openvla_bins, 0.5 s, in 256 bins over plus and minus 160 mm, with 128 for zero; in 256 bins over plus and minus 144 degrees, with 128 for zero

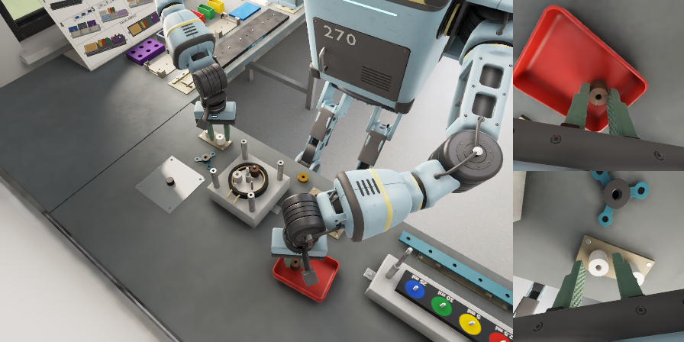R -112 -106 1018, 3 60 80, -100 -2 5, 36. L 91 211 775, 3 60 80, -100 -5 7, 23. Base. Camera 781, -3 -60 -80

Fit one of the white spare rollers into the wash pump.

128 126 125 128 128 128 0 128 125 123 128 128 128 83 128 128 128
